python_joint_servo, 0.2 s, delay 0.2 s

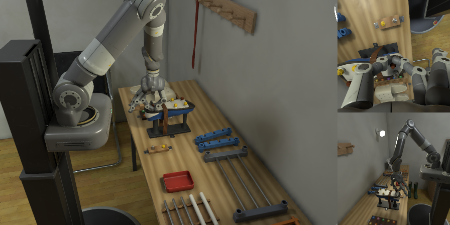R joints 0 38 55 127 -62 50 -100, 340 300 189, -1 -2 -100, -100 6 1, 0, tips 0 -15 174, 30 106 171, 0 5 173, -30 106 171. Torso joints 825. Base. Camera 307 -910 937, 8 84 -54, 100 -8 2
arm.servo_j([0.003, 0.656, 0.966, 2.213, -1.081, 0.868, -1.743])
arm.gripper.move(0.000)
arm.move_thumb(0.000, -0.015, 0.174)
arm.move_index(0.030, 0.106, 0.171)
arm.move_middle(0.000, 0.005, 0.173)
arm.move_ring(-0.030, 0.106, 0.171)
torso.move(0.825)
base.move(0.000, 0.000, 0.000)

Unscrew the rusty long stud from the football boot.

arm.servo_j([0.108, 0.807, 1.146, 2.200, -1.311, 1.019, -2.478])
arm.move_thumb(0.000, 0.010, 0.162)
arm.move_index(0.030, 0.099, 0.174)
arm.move_middle(0.000, -0.023, 0.156)
arm.move_ring(-0.030, 0.097, 0.175)
base.move(0.000, 0.000, -0.001)
